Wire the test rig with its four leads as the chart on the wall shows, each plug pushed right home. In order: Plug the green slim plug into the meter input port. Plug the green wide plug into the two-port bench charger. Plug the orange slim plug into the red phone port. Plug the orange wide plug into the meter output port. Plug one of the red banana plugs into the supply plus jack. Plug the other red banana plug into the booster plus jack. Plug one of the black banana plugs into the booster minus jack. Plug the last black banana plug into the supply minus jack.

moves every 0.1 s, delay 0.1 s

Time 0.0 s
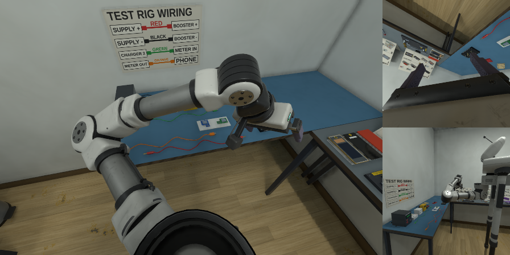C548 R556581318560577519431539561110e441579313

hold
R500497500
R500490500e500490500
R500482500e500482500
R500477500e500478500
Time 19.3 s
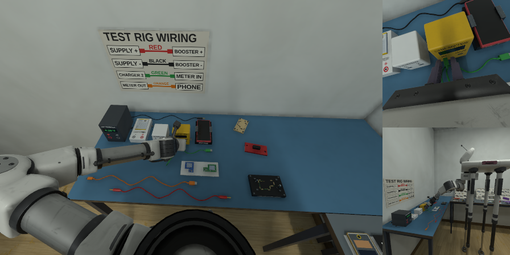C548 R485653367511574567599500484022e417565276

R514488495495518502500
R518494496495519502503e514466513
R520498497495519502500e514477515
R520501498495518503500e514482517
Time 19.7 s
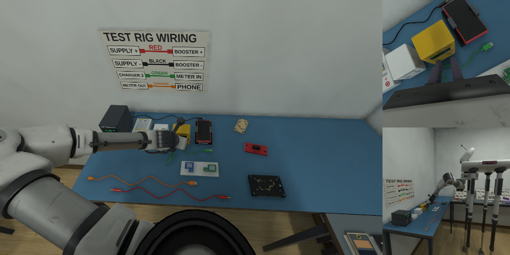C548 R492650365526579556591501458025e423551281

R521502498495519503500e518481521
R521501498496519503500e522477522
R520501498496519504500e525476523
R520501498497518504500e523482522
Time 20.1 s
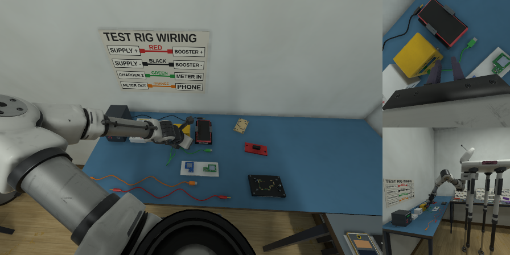C548 R501650364535583543575502434025e431542290

R520501499497518504500e510499515
R520501498497519505500e495521508
R521501497497519505500e487535505
R520501497497519504500e492531508
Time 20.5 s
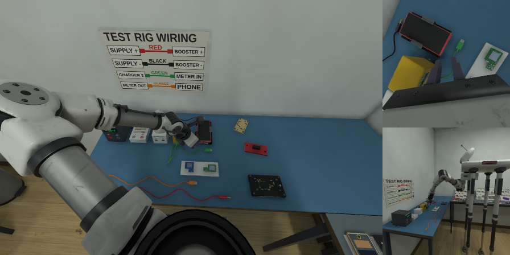C548 R509650364539587531558503418025e433544294

R519502498498519505500e501521513
R519502498499519505500e507514516
R519503498499519505500e509512517
R517505499499518505500e511511518
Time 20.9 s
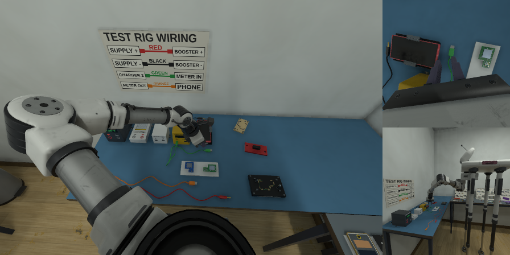C548 R518652362539591516529504404025e433556301

R513508499500517505500e511509516
R509511499500514504500
R504512499500509502500
R501510500500504501500
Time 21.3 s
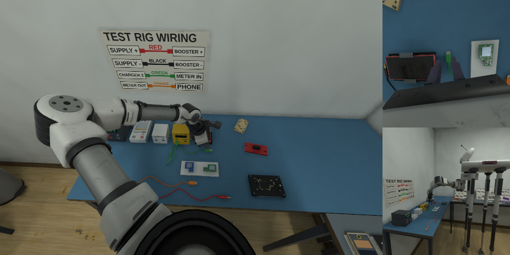C548 R522655362536593508510505401025e437559306

R500507499
R500504500500501501500
R500502500
R500501500500500500500
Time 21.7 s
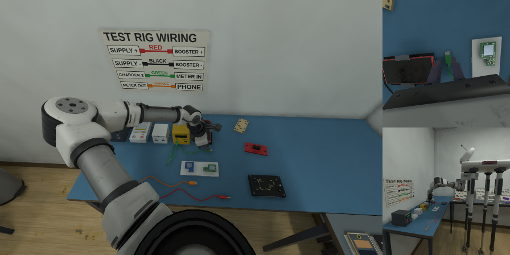C548 R522658362535593507507505400025e437561307

hold
hold
hold
R501506500
R502512500500501500500
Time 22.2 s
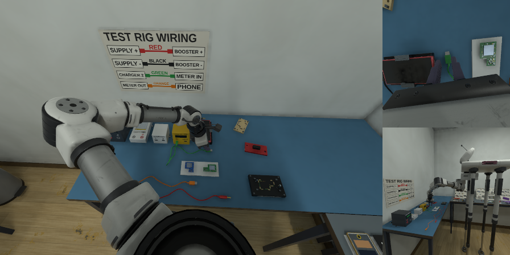C548 R522658362535593507507505400025e437561307

R502515500
R501513500e504505505
R500509500
R500506500
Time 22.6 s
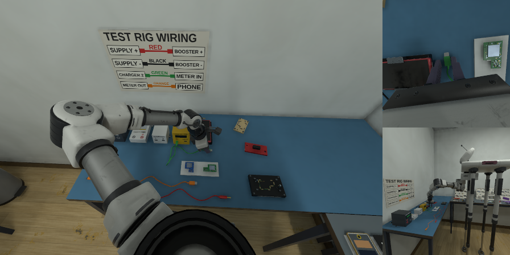C548 R523663362536593507507505400025e438564309

hold
R500501500
R500500500500500500475
hold
hold
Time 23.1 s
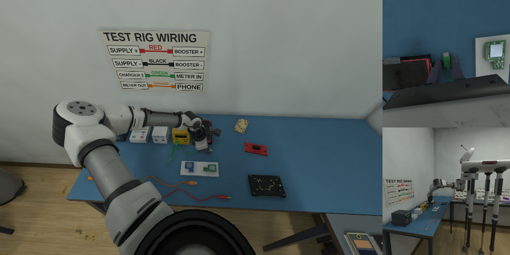C548 R523665362536593507506505400025e439565310

hold
hold
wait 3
R499489498
R497477495500499500500
